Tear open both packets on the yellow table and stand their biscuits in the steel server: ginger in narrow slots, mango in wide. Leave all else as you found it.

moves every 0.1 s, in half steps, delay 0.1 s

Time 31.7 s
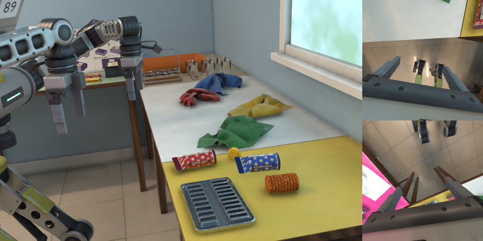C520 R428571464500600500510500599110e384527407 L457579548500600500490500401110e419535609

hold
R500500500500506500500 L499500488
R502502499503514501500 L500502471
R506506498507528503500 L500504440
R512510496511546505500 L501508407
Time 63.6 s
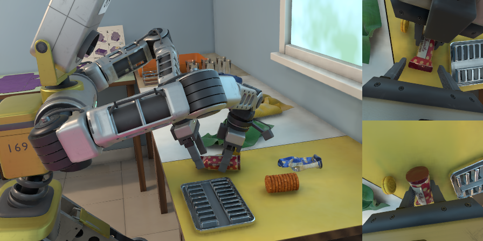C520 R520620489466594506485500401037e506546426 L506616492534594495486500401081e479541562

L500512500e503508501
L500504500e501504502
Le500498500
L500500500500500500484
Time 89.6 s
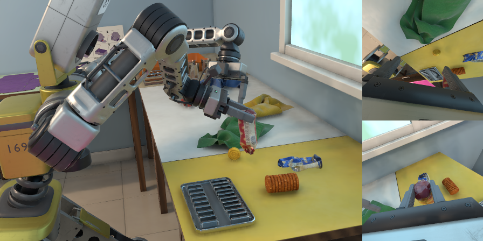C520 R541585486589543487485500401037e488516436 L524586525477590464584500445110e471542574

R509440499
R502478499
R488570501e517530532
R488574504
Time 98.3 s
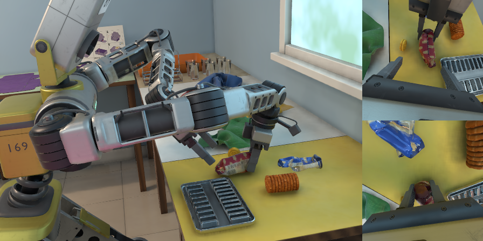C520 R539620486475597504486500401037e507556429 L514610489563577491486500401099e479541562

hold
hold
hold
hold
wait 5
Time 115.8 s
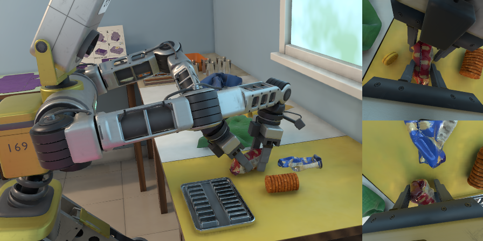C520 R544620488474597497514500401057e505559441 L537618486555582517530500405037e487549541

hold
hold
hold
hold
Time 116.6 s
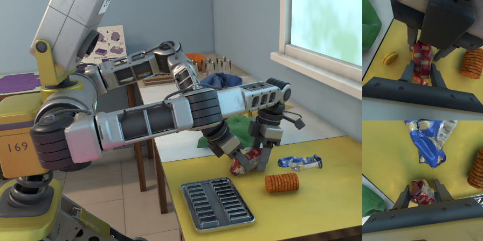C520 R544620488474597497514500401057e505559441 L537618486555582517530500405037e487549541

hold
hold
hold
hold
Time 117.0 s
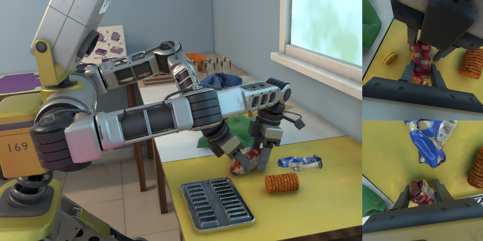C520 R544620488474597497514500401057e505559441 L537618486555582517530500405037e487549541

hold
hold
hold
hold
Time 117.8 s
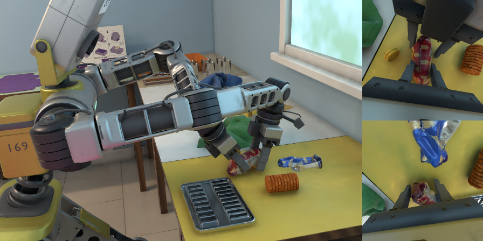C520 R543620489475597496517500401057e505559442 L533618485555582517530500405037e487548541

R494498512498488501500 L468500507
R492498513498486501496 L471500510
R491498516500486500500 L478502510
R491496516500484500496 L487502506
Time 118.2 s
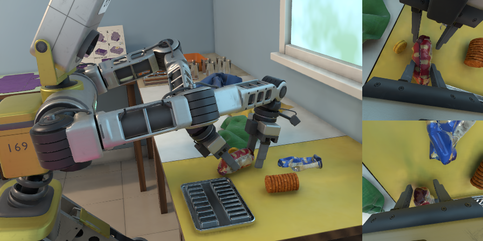C520 R542620491475596493526500403053e504560445 L527618487555582517530500405037e487547544

R494496512500486500500 L495502503
R494498509498490501496
hold
R499500503500500500496
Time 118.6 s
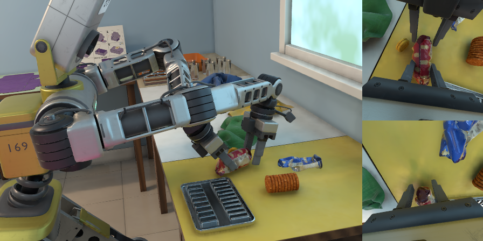C520 R540619494475596490534499406045e503560449 L526618487555582517530500405037e486547545

hold
R500500500500500500496
hold
R500500500500500500496
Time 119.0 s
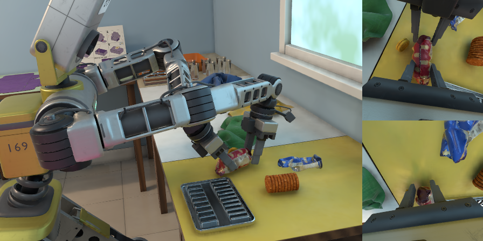C520 R540619494475596490534499406037e502560449 L526618487555582517530500405037e486547545

hold
R500500500500500500496
hold
R500500500500500500496
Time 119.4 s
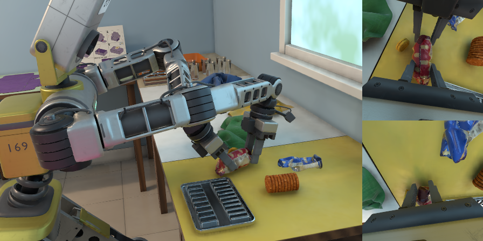C520 R540619494475596490534499406030e502560449 L526618487555582517530500405037e486547545

hold
R500500500500500500496
hold
R500500500500500500496
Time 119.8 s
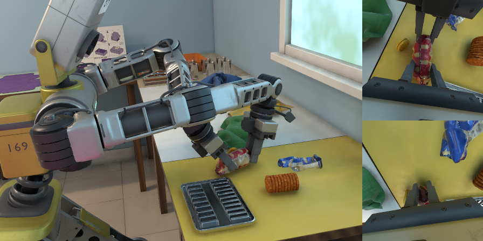C520 R540619494475596490534499406022e502560449 L526618487555582517530500405037e486547545

hold
R500500500500500500496
hold
R500500500500500500496
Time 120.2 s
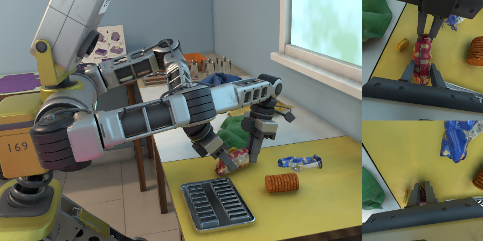C520 R540619494475596490534499406014e502560449 L526618487555582517530500405037e486547545

hold
R500500500500500500497
hold
R500500500500500500497
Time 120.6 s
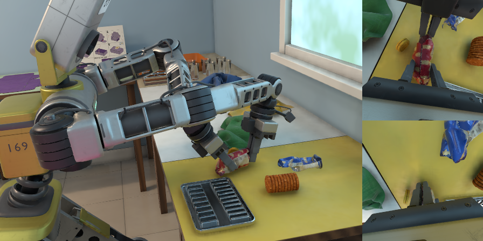C520 R540619494475596490534499406005e502560449 L526618487555582517530500405037e486547545

hold
hold
hold
hold
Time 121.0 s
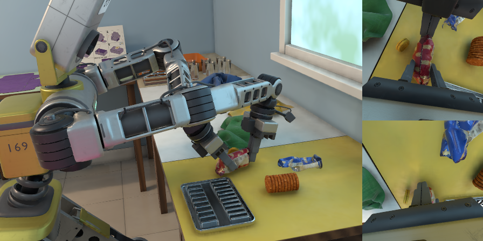C520 R540619494475596490534499406000e502560449 L526618487555582517530500405037e486547545

hold
hold
hold
hold
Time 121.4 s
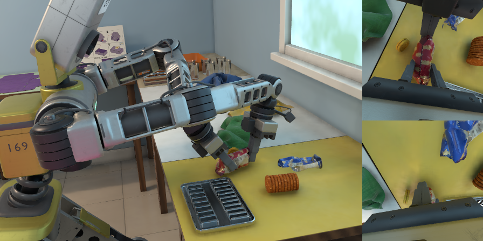C520 R540619494475596490534499406000e502560449 L526618487555582517530500405037e486547545

hold
hold
hold
hold
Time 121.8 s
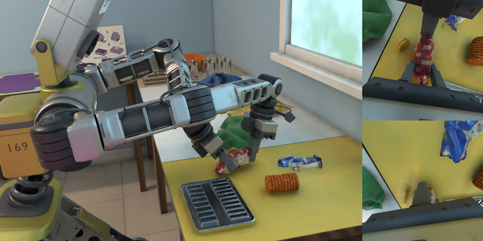C520 R540619494475596490534499406000e502560449 L526618487555582517530500405037e486547545

R494500499
R489500495
R488500494
R487500495501500502500 L500500500
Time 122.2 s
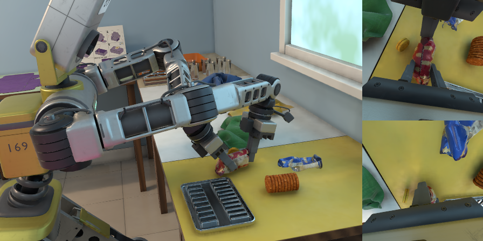C520 R539619493475596490534499406000e503559447 L526618487554582517530500405037e486547545

R485500496
R484502494
R482502495
R481502496
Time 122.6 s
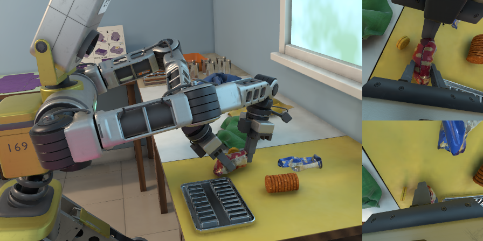C520 R538619492476597491534500406000e505557443 L524618487554583517530500405037e486547544

R482502498
hold
hold
hold
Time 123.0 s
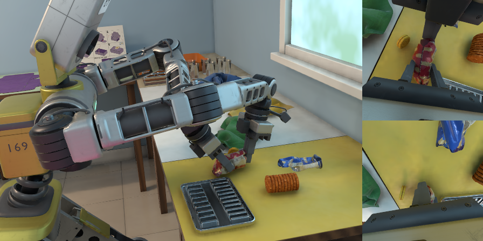C520 R537618491477597491533500406000e505556440 L524618487553583517530500405037e486547544

hold
hold
hold
hold
hold
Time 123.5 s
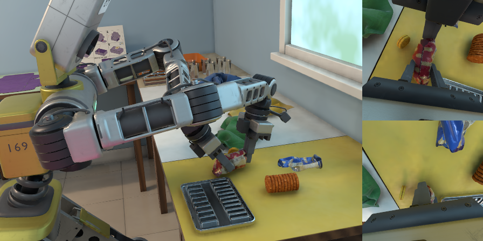C520 R537618491477597491533500406000e505556440 L524618487553583517530500405037e486547544

hold
hold
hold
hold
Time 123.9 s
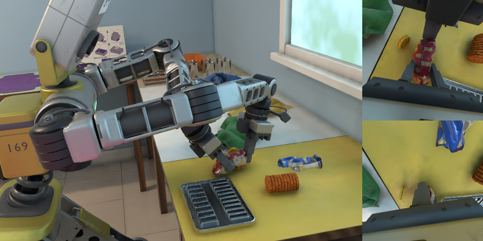C520 R537618491477597491533500406000e505556440 L524618487553583517531500405037e486547544

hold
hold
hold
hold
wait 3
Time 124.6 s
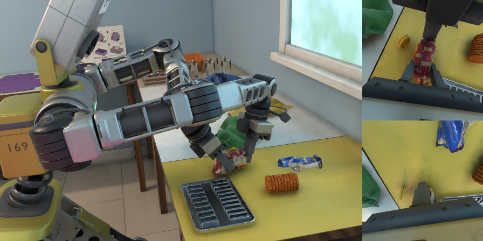C520 R537618491477597491533499406000e505556440 L524618487553583517531500405037e486547544

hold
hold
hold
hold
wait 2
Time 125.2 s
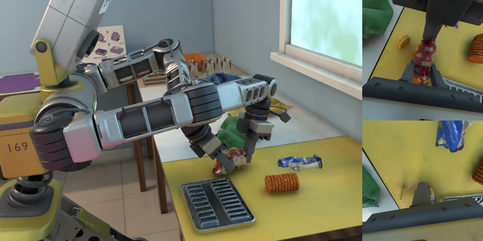C520 R537618491477597491533499406000e505556440 L524618487553583517531500405037e486547544

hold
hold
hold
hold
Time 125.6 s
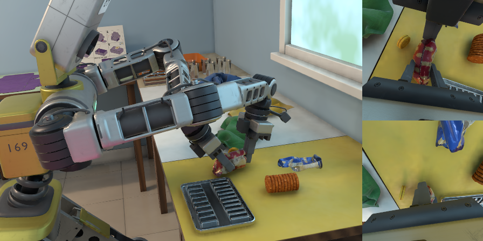C520 R537618491477597491533499406000e505556440 L524618487553583517531500405037e486547544

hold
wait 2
L515498504501502497496
L514498503501502497509
hold
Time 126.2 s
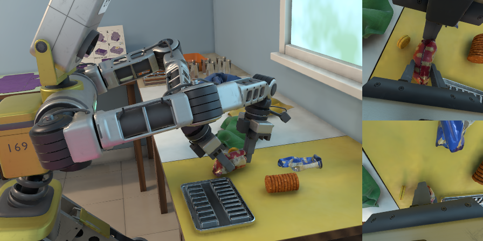C520 R537618491477597491533499406000e505556440 L524618487553583517530501405037e486547544

L514500503
hold
hold
hold
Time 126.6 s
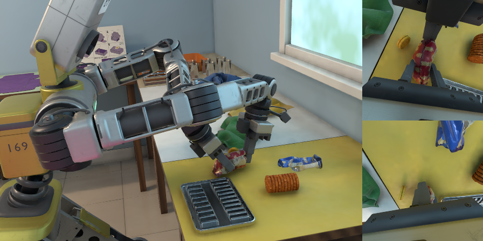C520 R537618491477597491533499406000e505556440 L524618487553583518531501405038e486547544

hold
hold
hold
hold
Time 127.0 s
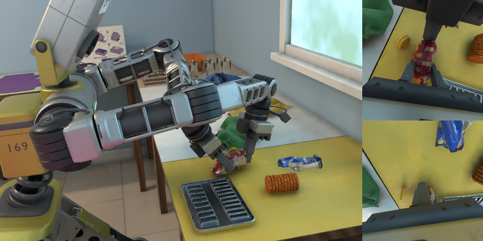C520 R537618491477597491533499406000e505556440 L524619487553583518531501405038e486547544

hold
L514498503
hold
hold
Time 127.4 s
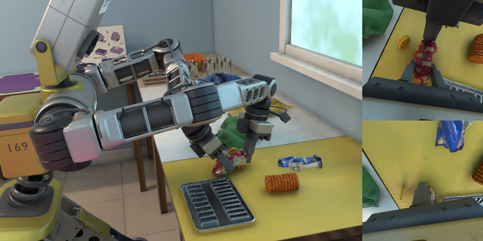C520 R537618491477597491533499406000e505556440 L524619487553583518531501405038e486547544

hold
hold
hold
hold
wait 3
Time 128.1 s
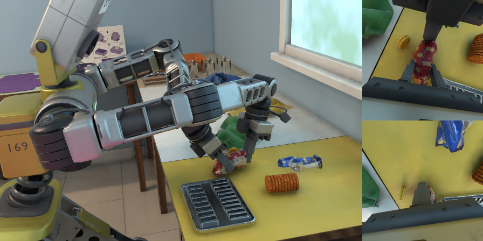C520 R537618491477597491533499406000e505556440 L524619487553583518531501405038e486547544

hold
hold
hold
hold
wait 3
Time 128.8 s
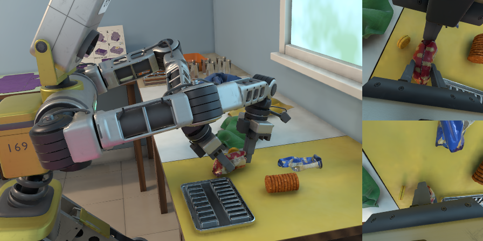C520 R537618491477597491533499406000e505556440 L524619487553583518531501405038e486547544

hold
hold
hold
R495504506 L514498503499502496506
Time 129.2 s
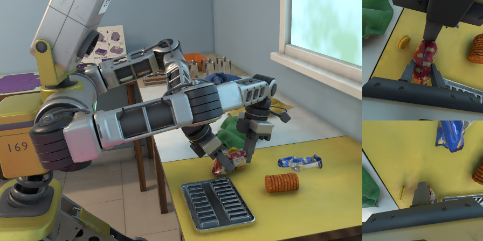C520 R537618491477597491533499406000e505556440 L524619487553583518531501405038e486547544

R502504511
R509504513 L511498502499500496506
R511502509 L508500502501500497523
R509494506
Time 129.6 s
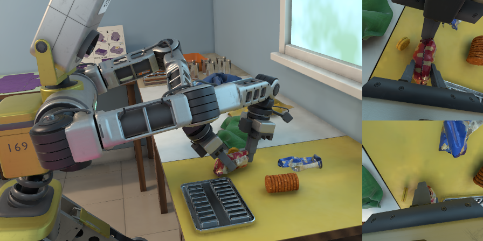C520 R539619493475596491534500406000e504558444 L525618487554582517531500405040e486547545

R505484504500500500530
R497470499
R489460495500500500540 L499498498
R480460489500500500530 L494490499e496486498
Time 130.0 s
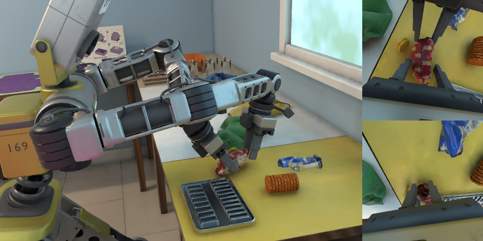C520 R539614493475596491534500406040e503557447 L526618487554582517530500405060e486547544

R471466486 L488480496
R467476484 L478470493
R471484486 L469466490
R483494493 L467472491
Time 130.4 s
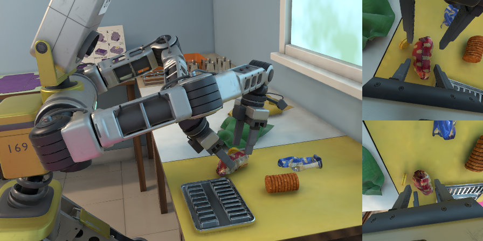C520 R533608490475596491534500406059e505551438 L522614486554582517530500405060e486544544

R493498497 L473478492
L485488496
hold
hold
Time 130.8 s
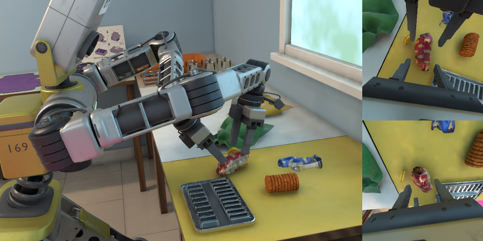C520 R532607490475596491534500406059e505549435 L518610485554582517530500405060e485541544

hold
hold
R493506497499496498506e499492496 L496500501500502500496
R487512495501492497500 L488498501501506497500
R477518491502488496500 L477496506501510497496
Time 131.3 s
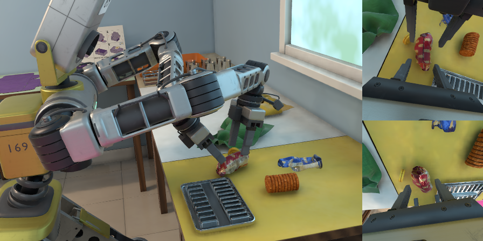C520 R531608490476596490536499407065e505549435 L517610485555582517529500404056e485541544

R470522489504486495500 L468494507501514497500
R470524489503486493500 L464492508501516497500
R475526488503488493500 L464492508501514497500
R485532493501492497500 L473494507501510497500
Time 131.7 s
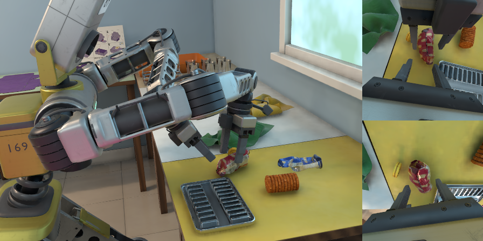C520 R525613487481598490545500411065e506548429 L510608486558581511519500402052e483539547

R493534497 L485496503499508498500
R498530501 L494500502500504500497
R500522500
R500512500
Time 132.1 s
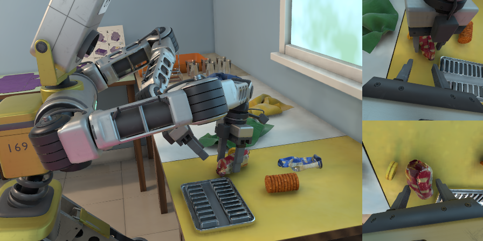C520 R524620487481598490547499412065e507550427 L507608487559580509515500401049e482539550

hold
hold
R500500500500500500496
hold
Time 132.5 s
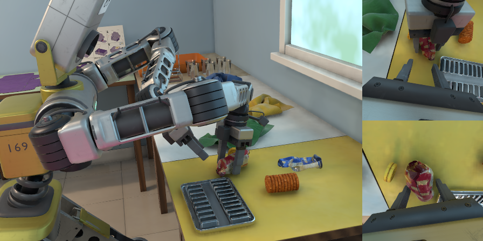C520 R524621487481598490547499412062e507551427 L507608487559580509515500401049e482539550

R500500500500500500496
hold
R500500500500500500496
hold
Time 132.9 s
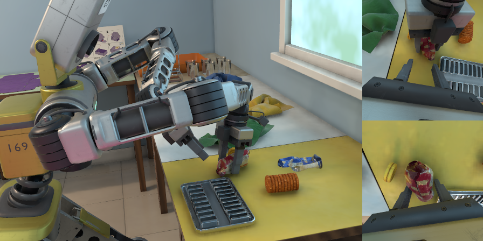C520 R524621487481598490547499412053e507551427 L507608487559580509515500401049e482539549

R500500500500500500496
hold
R500500500500500500496
hold
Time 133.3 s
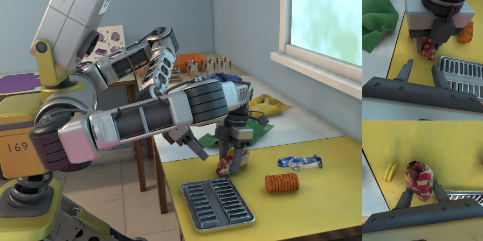C520 R524621487481598490547499412045e507551427 L507608487559580509515500401049e482539549

R502500499500500500496
hold
R500500500500500500496
hold
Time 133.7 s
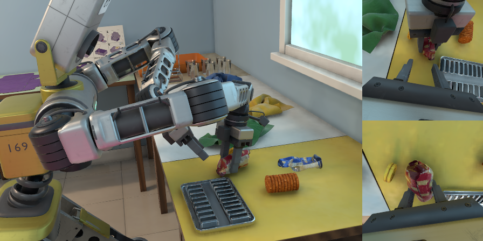C520 R524621487481598490547499412038e507551427 L507608487559580509515500401049e482539549

R500500500500500500496
hold
R500500500500500500496
hold
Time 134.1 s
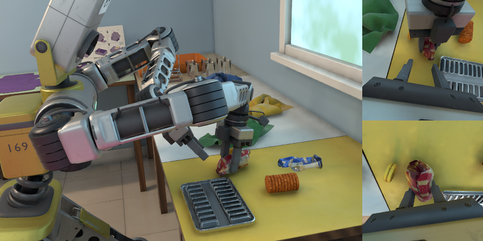C520 R524621487481598490547499412037e507551427 L507608487559580509515500401049e482539549

hold
R500496500499502503500 L500496500499502498500
R498488501499508506500 L499494503499504498500
R496478501499516513500 L501488504501506497500e492488510
R494470502498522518500 L502484506501510497500e489484515
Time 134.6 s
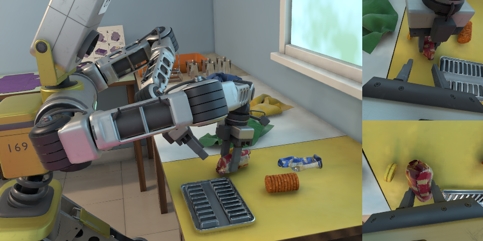C520 R524620487479597490545500411037e507551428 L507607487560580508514499401049e482538550

R494472502498526521500 L500482507501512497500
R492478503498528521500 L498482508501512497500
R491484501498528521500 L500482507501512497500
R493486500496528522500 L499482506499512498500
